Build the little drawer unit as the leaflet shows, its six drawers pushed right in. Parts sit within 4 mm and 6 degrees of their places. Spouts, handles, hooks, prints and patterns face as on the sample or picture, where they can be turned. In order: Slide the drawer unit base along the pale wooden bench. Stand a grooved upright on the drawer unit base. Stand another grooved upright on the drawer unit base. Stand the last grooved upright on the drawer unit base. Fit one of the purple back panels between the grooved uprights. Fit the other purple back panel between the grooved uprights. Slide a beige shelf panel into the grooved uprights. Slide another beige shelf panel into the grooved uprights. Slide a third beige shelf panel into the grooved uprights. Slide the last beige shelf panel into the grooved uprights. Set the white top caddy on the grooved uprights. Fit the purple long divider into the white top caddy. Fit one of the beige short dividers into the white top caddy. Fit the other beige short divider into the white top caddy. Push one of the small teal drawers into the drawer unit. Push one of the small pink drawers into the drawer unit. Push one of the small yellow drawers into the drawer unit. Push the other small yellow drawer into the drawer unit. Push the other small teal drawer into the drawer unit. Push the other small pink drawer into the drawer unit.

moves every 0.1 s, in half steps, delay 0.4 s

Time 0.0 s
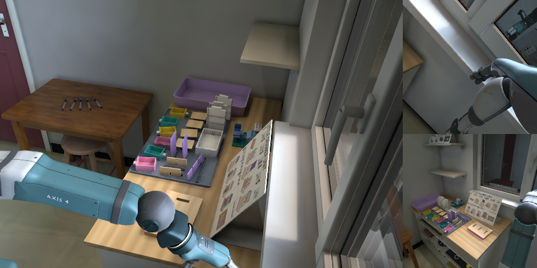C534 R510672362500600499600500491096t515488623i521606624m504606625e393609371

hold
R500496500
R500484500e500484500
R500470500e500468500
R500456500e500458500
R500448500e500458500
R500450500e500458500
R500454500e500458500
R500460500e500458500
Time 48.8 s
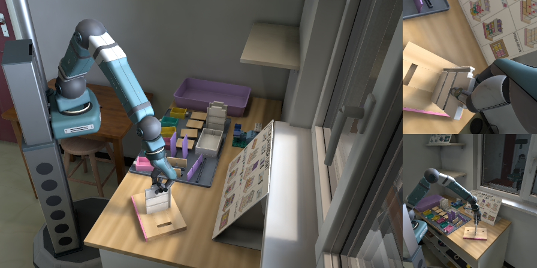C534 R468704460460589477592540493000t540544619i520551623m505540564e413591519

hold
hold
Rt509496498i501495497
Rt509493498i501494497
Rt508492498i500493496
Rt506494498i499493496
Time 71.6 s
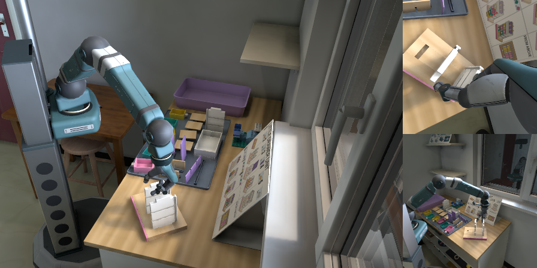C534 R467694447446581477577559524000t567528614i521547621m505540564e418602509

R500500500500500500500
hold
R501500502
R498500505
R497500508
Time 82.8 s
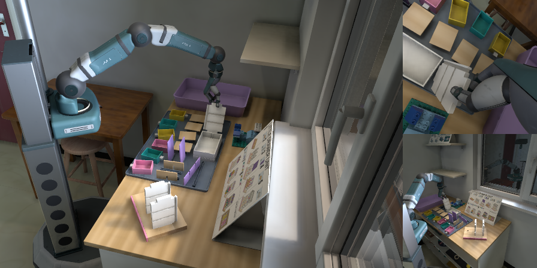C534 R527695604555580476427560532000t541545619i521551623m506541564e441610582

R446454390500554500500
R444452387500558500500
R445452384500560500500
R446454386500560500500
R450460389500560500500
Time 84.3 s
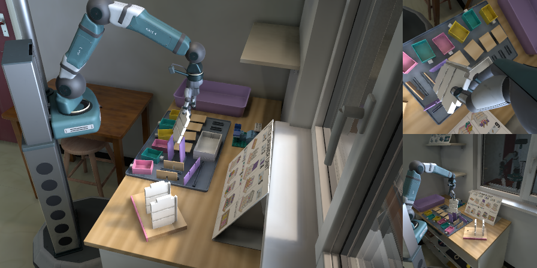C534 R493671534497580440510560579000t541544619i521551623m506541564e414581554

R448548379501570497500
R447548377501572497500
R447548377501570497500
R449544382501564497500
R455540397501556497500
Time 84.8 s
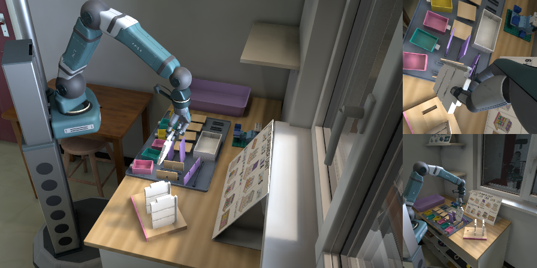C534 R478682503462581454557559558000t541544619i521551623m506541564e412582541

R468532427499540498500
R480522456499524498500
R492510482499510498500
hold
R500500500500500500500
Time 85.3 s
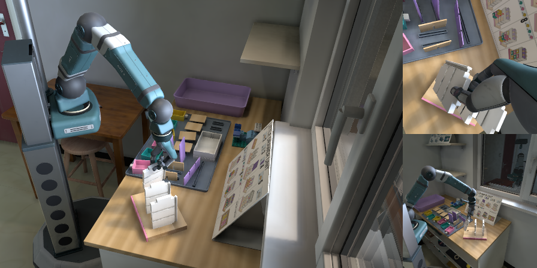C534 R464694474445582483580558517000t541544619i521551623m506541564e413588525

hold
hold
R494500500496506495500
R484502498492512492500
R478504498492514490500
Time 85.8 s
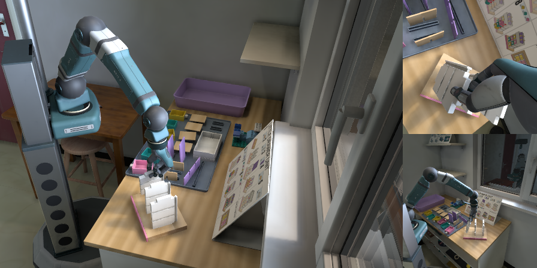C534 R462696471444582487581557510000t541544619i521551623m506541564e413590521

R480508499494512492500
R492508497496506495500
R500506494
R503506492500500500500
R504506494
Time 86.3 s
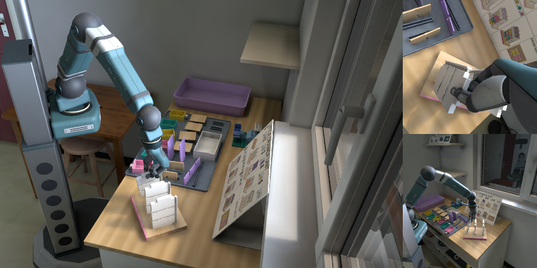C534 R459697470448584488585553501000t541544619i521551623m506541564e410587523

R503508501499500498500
R500506506497500497500
R501502517492502492500
R503500527490502487500
R503498533487502484500
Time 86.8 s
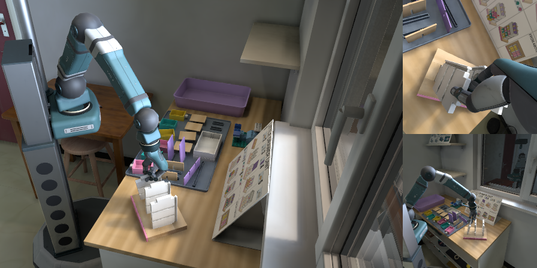C534 R459699469449585488586552499000t541544619i521551623m506541564e410587522

R501498534489502483500
R502500532490502487500
R502502525493502488500
R502502514
hold
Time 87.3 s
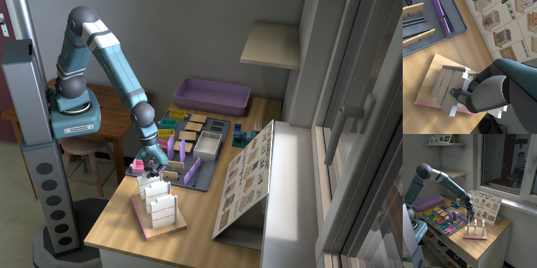C534 R460699474458589481591542494000t540543619i521551623m506541564e406583527

hold
R502510504t488506499
R502518504t487505499i500498499
R501526502t486504500i500499500
R501532502500500500500
R501532502t487506499i500498499
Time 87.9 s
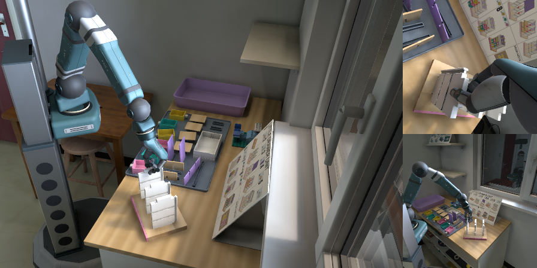C534 R460699478463590478593536491000t540542620i521551623m506541564e403580531

R499526503t488507498
R499518503
hold
hold
R500504500
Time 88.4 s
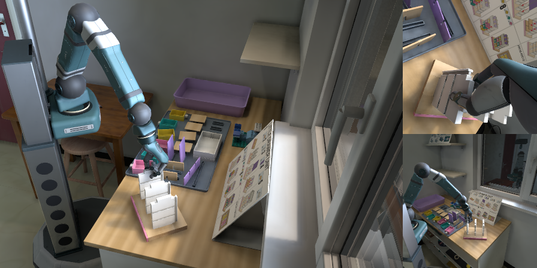C534 R461703478464591478593535491000t536537621i521553624m506541564e406582530

R502500499
R502500499500500500500
hold
hold
Rt505496499i500491496
Rt509494498i499487494
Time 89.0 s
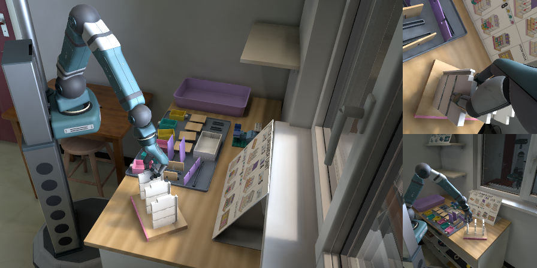C534 R461705478464591478593535491000t535536621i521554624m506541564e406583529

Rt509493498i499487494
Rt508495498i499488493
Rt506499498i500494496
R500500500t506503499i501501501
Rt507505498i502510506
Rt507505498i502512507
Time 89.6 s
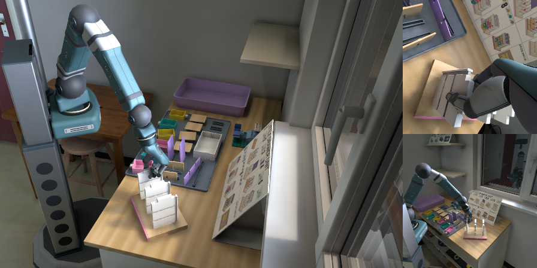C534 R461705478464591478593535491000t543531619i520544619m506541564e406583529

Rt506502498i500509504
Rt504497500i499502500
Rt503495501i499498499
Rt503496501
R500498500t504497499i500498499
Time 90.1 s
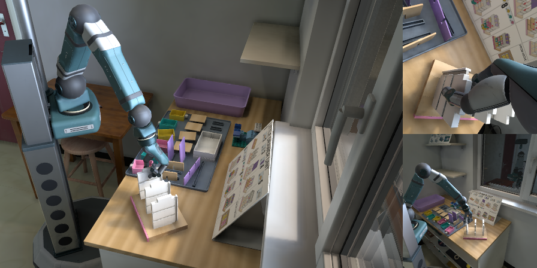C534 R461705478464591478593535491000t554533617i522547622m506541564e406583529

R499484498t504499499
R499468498t504499499
R499450498t504500499
R498442501501498502500t504500498
R489458505506486515500
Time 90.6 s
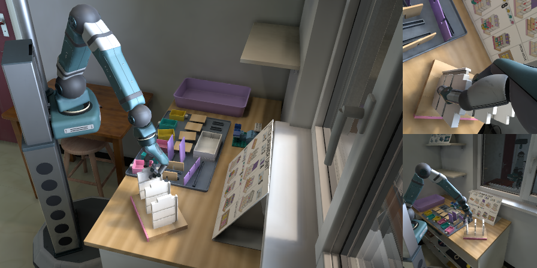C534 R461705478464591478593535491000t560529617i521548622m506541564e406583529

R478482509513474527500
R470498510519464535500
R466506512522460538500
R472510510520466528500
R481514506514478518500
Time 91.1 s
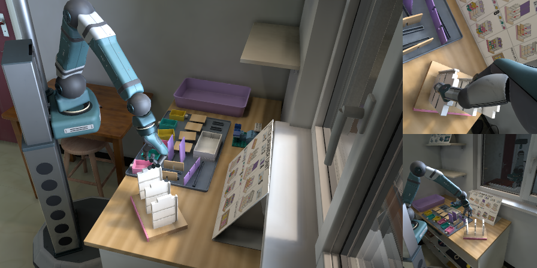C534 R460693479461589477592539495001t566528614i521547621m506541564e402579533

R491518504508490510500
R496522502
R500516500
R500506500
hold
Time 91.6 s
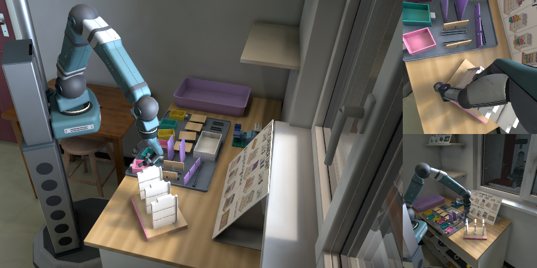C534 R452694481445580477575559528001t567528614i521547621m506541564e406583529

hold
R501504502
R500510506
R500514506499500498500
R500516504m500500499
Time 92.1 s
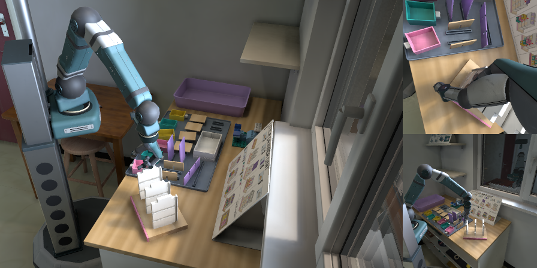C534 R451697481444580477574560530001t567528614i521547621m506541564e408584527

R498520505m499500500
R499526503i499500501m499501503
R498526501m499502505
R497524499i499501501
Rm500502505
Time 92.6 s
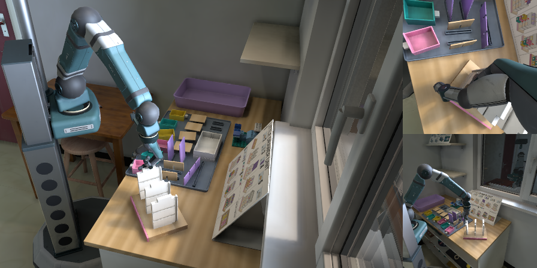C534 R452699482445580477575560530000t567528614i521547621m506539561e408584527

Ri500501499
hold
Ri501502499
Rm500503504
R490512498504498505500i501503502m500504504
R487502501m501504504
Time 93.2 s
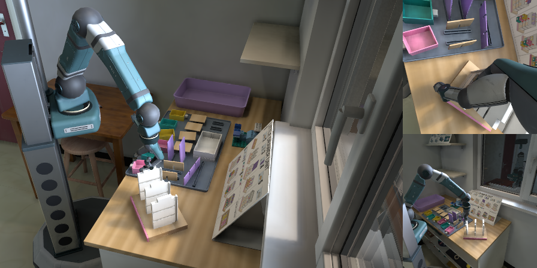C534 R453701483446581476575559529000t567528614i520547621m505538560e409585527

R487488501i500498501
R488476503i499496500m500503505
R493472503i499496499m499501503
R495476504i499499499m499499500
R499486503i500501499m500498498
Rm500498498
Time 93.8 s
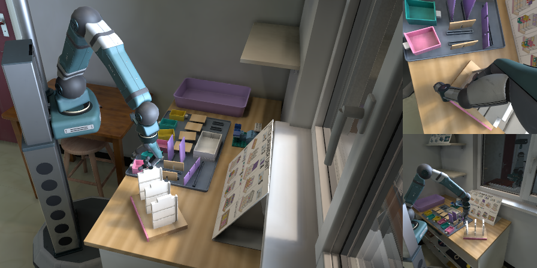C534 R451699483445580476574560530002t567528614i521548622m506542564e408584528

hold
R500500500
R500500500500498500500
R503500503499490498500
R509502507497480497500
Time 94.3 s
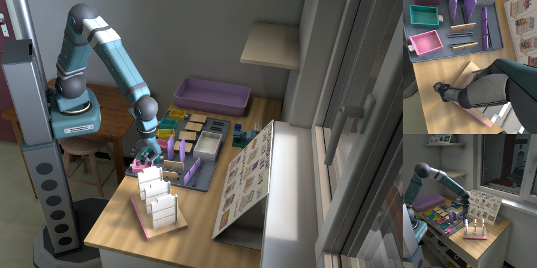C534 R450695484445580477574560530001t567528614i521547621m505541564e406582530

R516502513496464495500
R521502515493452494500
R523504519493446494500
R520504518491448495500
R518504512493458494500
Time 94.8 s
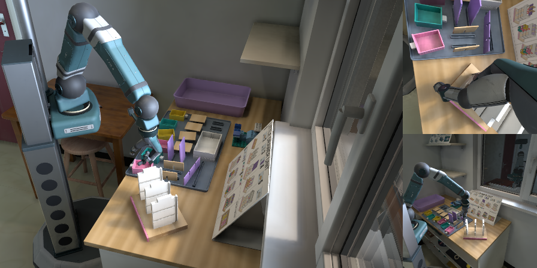C534 R452695484449580470571559537001t567528614i521547621m505540564e406582530

R512502508495472498500
R507500506497486499500
R503500503
hold
hold
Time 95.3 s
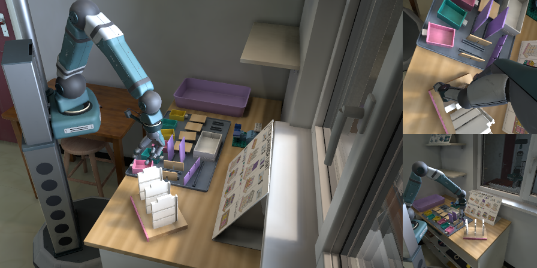C534 R458696487471580447552560561001t567528614i521547621m505540564e405580535

R501512497
R500522496501502502500
R502524495
R504518494
R503510492
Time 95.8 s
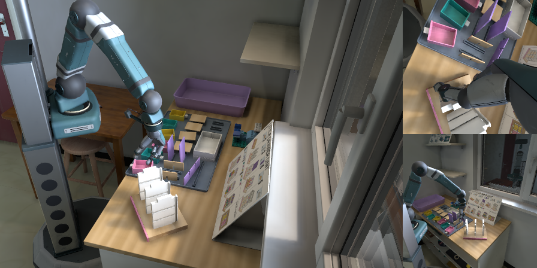C534 R459696488473579445550560562001t567528614i521547621m505540564e405580535

R505502491
R505500491i500500501
R503500492
R501500493
R502500495
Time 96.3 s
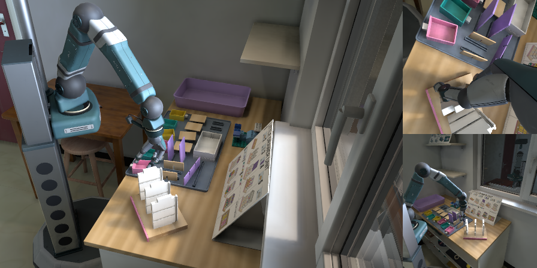C534 R459700486472579446550560562001t567528614i521547621m505540564e408582533

Ri500499499
hold
Ri499499498
hold
R500498500
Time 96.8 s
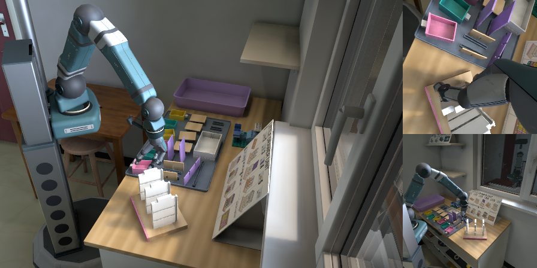C534 R460700484472579446550560562001t567528614i521547622m505540564e409583532

R499488503i500501500
R497476503i501501502
R498464501
R503462492i501500501
R518474465
R532492435
R542502409498500501500
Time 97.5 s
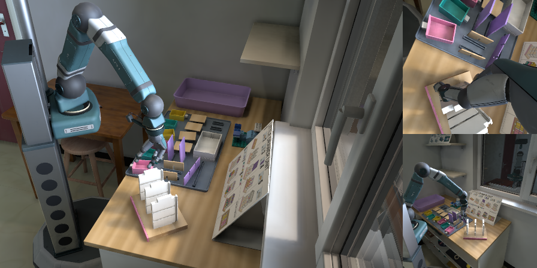C534 R460697485472579446550560562001t567528614i520548621m505540564e408582533

R549504398
R547508400
R540514414
R529514438
R517510463497498499500
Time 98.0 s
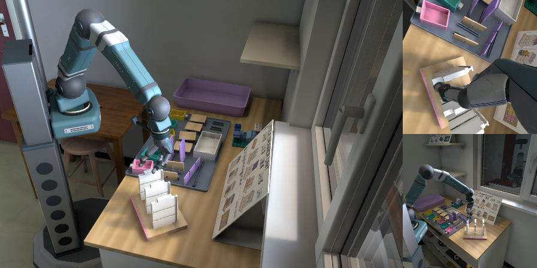C534 R467693470472579446550561562001t567528614i521547622m505540564e411585528

R508504482
hold
hold
hold
R500508500
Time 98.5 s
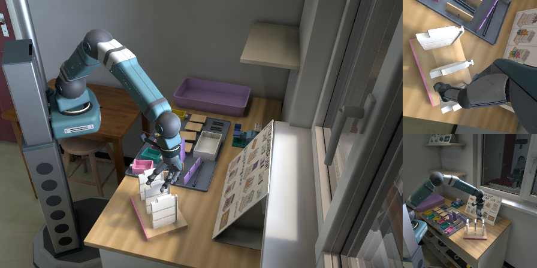C534 R475695452472579445550561562001t567528614i521547622m505540564e420598516

R500516500
R502522499
R502522499
R501514497
R502506495
hold
